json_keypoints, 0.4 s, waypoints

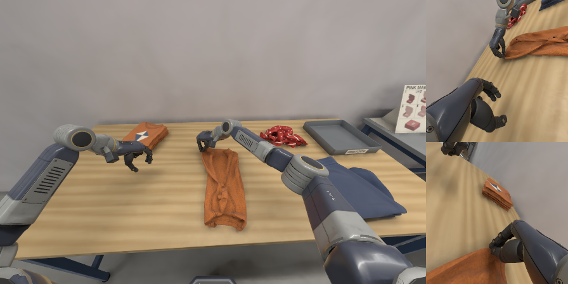R 673 56 863, 9 15 -99, 51 84 17, 0, tips 15 42 125, 24 49 125, 7 52 127, -10 41 57, -22 41 51. L 499 288 943, 0 0 -100, -81 58 0, 39, tips 15 -20 125, 23 -74 125, 6 -74 125, -10 -40 66, -22 -39 60. Base. Head 0 40. Camera 119 1 1385, 76 0 -65, 0 -100 0
{"right": {"points": [663.1, 38.4, 981.5, 668.3, 47.9, 861.6, 678.6, 64.7, 865.0], "thumb": [15.5, 41.6, 124.8], "index": [24.5, 48.9, 125.3], "middle": [6.5, 51.8, 126.9], "ring": [-9.6, 41.3, 56.6], "little": [-21.7, 41.4, 51.2]}, "left": {"points": [498.6, 287.8, 1062.9, 474.4, 305.3, 943.0, 522.9, 270.8, 942.9], "thumb": [15.3, -19.8, 124.8], "index": [23.5, -74.3, 125.2], "middle": [6.1, -74.3, 125.5], "ring": [-9.8, -40.4, 66.2], "little": [-21.7, -39.0, 60.0]}, "base": [0.0, 0.0, 0.000], "head": [-0.001, 0.701]}

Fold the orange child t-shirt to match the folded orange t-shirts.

{"right": {"points": [658.4, 7.3, 990.0, 674.5, 36.8, 874.4, 683.7, 53.1, 881.5], "thumb": [20.8, 83.0, 99.7], "index": [16.9, 28.7, 114.9], "middle": [3.8, 29.1, 112.2], "ring": [-10.8, 43.5, 55.4], "little": [-21.4, 41.5, 51.1]}, "left": {"points": [499.1, 288.1, 1062.6, 474.4, 305.8, 942.7, 523.3, 271.2, 942.5], "thumb": [15.5, -19.5, 124.8], "index": [23.4, -74.3, 125.6], "middle": [6.1, -74.5, 125.5], "ring": [-9.9, -40.5, 65.7], "little": [-21.4, -39.7, 59.4]}, "base": [0.0, -0.1, 0.000]}
